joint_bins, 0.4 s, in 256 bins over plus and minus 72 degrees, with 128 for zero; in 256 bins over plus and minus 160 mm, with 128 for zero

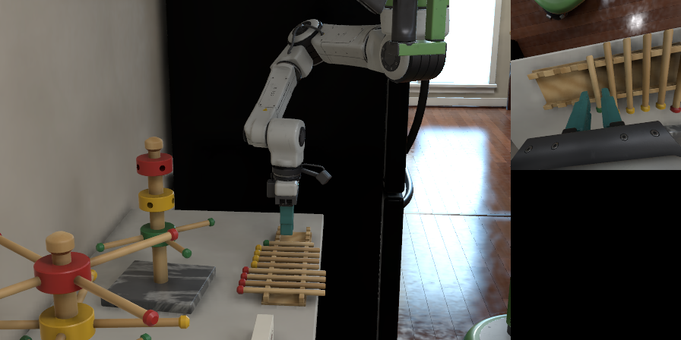R joints 77 92 -127 127 -113 60 -105, 576 -111 62, 0 0 -100, 33 94 0, 22. Torso joints 452. Base. Camera 1017 1441 671, -22 -93 -28, -97 23 -1

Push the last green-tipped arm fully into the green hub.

126 122 123 122 122 126 128 0 128 128 128 128
